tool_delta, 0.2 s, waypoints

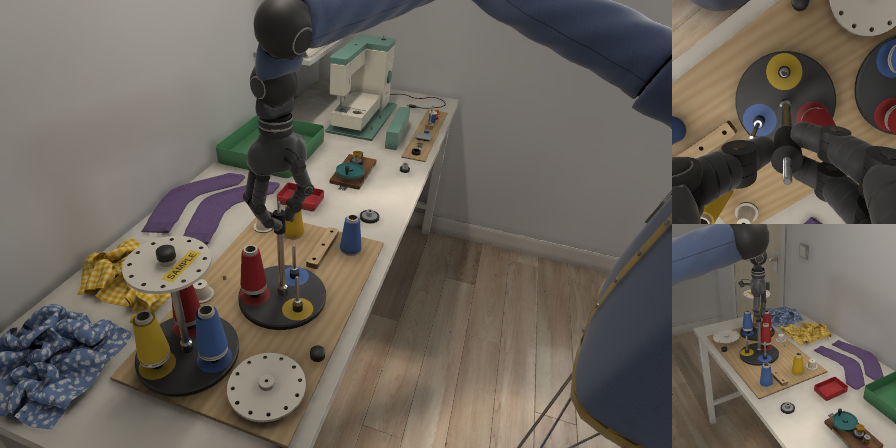R -91 523 752, 0 100 0, -85 0 -52, 11, tips 0 -19 175, 15 15 177, -15 16 178. Base. Camera 1503, 2 58 81, 100 -4 0

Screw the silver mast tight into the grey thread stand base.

R499500499499500547489t500511496i500490496m500488495 B500500500
